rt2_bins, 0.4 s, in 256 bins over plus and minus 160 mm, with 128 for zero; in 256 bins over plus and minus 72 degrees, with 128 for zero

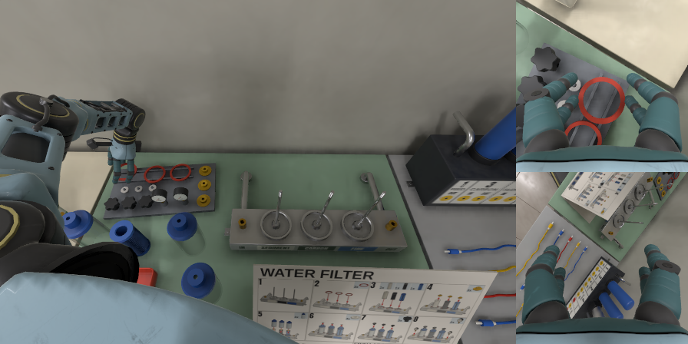R 375 -434 1254, 12 47 -88, 34 81 48, 112, tips 19 -66 131, 19 66 131, -19 66 131, -19 -66 131. L 348 640 863, -40 30 -87, 59 81 0, 65, tips 19 41 131, 19 -41 131, -19 -43 131, -19 42 130. Base. Head 25 54. Camera 119 31 1499, 53 25 -81, 42 -91 0

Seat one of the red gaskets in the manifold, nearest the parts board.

0 128 128 128 128 128 128 0 128 128 128 128 128 128 128 128 128 128 128 128 128 127 201 128 128 128 104 128 128 128 128 128 128 128 129 128 128 127 128 128 128 128 128 128
